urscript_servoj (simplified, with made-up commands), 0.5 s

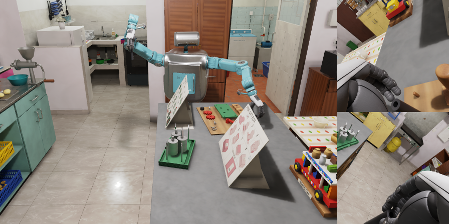R joints 147 48 -87 75 94 -104 28, 492 -331 479, 0 0 -100, 100 -1 0, 9, tips 16 34 124, 24 58 125, 6 59 125. L joints 108 54 -111 54 71 -59 59, 628 577 94, 0 0 -100, -64 -77 0, 30, tips 15 -24 125, 24 -69 125, 6 -69 126. Torso joints 265. Base. Camera 2357 382 854, -89 -21 -41, -23 97 -1
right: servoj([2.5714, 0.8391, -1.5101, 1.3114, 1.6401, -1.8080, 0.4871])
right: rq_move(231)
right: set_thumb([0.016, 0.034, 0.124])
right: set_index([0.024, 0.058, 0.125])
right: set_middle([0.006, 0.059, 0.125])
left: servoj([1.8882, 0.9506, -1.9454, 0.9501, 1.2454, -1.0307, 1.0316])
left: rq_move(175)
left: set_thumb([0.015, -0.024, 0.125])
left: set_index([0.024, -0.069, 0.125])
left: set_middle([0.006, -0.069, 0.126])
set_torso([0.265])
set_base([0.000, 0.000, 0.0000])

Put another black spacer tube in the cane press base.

right: rq_move(255)
right: set_thumb([0.017, 0.044, 0.122])
right: set_index([0.023, 0.053, 0.124])
right: set_middle([0.006, 0.055, 0.124])
left: servoj([1.8814, 0.9497, -1.9443, 0.9491, 1.2432, -1.0253, 1.0352])
left: rq_move(205)
left: set_thumb([0.015, -0.030, 0.125])
left: set_index([0.024, -0.064, 0.125])
left: set_middle([0.006, -0.063, 0.126])
set_base([0.000, 0.000, 0.0001])
